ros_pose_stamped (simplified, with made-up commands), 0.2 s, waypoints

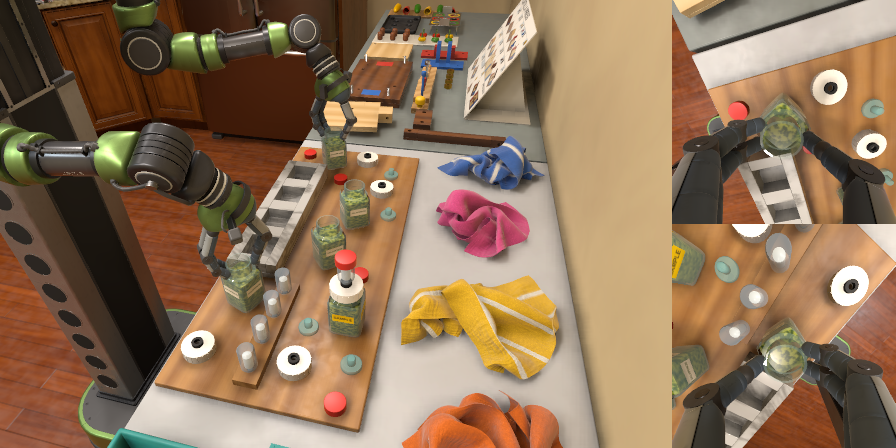R 417 -165 107, 1 -1 -100, -77 -64 0, 37, tips 0 -27 145, 12 27 147, -12 27 147. L 457 327 107, 0 0 -100, 94 -34 0, 38, tips 0 27 145, 12 -28 146, -12 -28 146. Base. Camera 740 -679 650, -21 75 -63, 97 25 -3
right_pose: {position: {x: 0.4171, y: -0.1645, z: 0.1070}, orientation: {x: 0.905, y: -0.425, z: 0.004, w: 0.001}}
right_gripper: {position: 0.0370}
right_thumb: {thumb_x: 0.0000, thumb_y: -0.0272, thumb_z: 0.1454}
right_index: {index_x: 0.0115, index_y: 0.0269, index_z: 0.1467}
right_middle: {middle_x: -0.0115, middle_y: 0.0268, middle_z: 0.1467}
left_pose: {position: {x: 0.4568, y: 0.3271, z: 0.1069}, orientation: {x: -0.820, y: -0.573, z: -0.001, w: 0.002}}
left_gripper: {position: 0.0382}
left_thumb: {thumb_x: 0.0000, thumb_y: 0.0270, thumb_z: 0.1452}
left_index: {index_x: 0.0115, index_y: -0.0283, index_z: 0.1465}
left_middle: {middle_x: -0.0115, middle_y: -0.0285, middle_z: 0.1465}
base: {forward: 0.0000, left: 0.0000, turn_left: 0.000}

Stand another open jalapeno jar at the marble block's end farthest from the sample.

right_pose: {position: {x: 0.4168, y: -0.1646, z: 0.1069}, orientation: {x: 0.905, y: -0.425, z: 0.004, w: 0.001}}
right_gripper: {position: 0.0211}
right_thumb: {thumb_x: 0.0000, thumb_y: -0.0121, thumb_z: 0.1399}
right_index: {index_x: 0.0115, index_y: 0.0145, index_z: 0.1430}
right_middle: {middle_x: -0.0115, middle_y: 0.0153, middle_z: 0.1430}
left_pose: {position: {x: 0.4567, y: 0.3267, z: 0.1068}, orientation: {x: -0.820, y: -0.573, z: -0.001, w: 0.002}}
left_gripper: {position: 0.0214}
left_thumb: {thumb_x: 0.0000, thumb_y: 0.0120, thumb_z: 0.1402}
left_index: {index_x: 0.0115, index_y: -0.0173, index_z: 0.1435}
left_middle: {middle_x: -0.0115, middle_y: -0.0175, middle_z: 0.1435}
